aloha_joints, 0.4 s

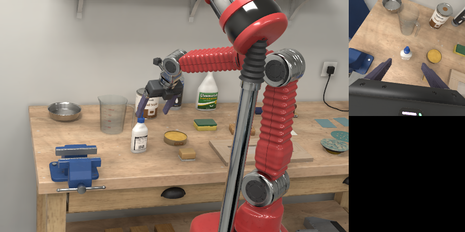R joints -35 -3 112 -13 45 28, 481 269 204, 45 12 -88, 24 -97 -1, 106. Camera -1316 816 999, 87 -31 -39, -29 -95 11
[-0.612, -0.054, 1.957, -0.232, 0.788, 0.497, 0.83]

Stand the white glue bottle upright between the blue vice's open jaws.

[-0.616, -0.051, 1.969, -0.263, 0.762, 0.509, 0.83]
